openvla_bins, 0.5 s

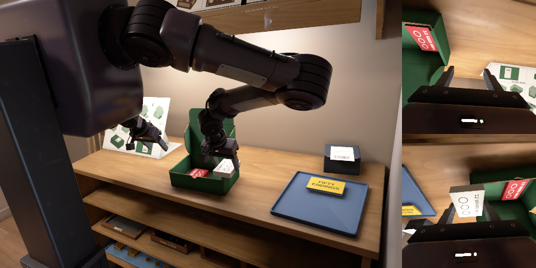R 89 109 973, 30 69 66, -87 -8 48, 63. L -177 53 1140, 36 55 75, -88 -7 47, 70. Base. Camera 1368, -12 -93 -35

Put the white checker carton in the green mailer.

93 122 181 128 127 128 124 127 128 129 128 128 128 163 128 128 128
